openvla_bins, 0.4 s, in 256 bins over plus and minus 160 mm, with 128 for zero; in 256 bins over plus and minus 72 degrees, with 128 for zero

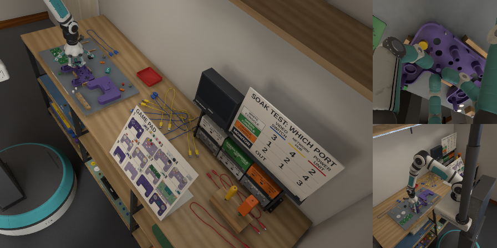R -641 -352 1579, -17 61 78, 38 77 -52, 19, tips 0 -17 133, 108 -35 133, 10 14 133, -10 15 133, -112 -36 130. Base. Camera 1983, 17 -61 -78

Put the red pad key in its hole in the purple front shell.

193 143 116 123 146 152 32 128 128 128 129 128 127 128 128 128 128 128 128 128 128 128 128 128 128
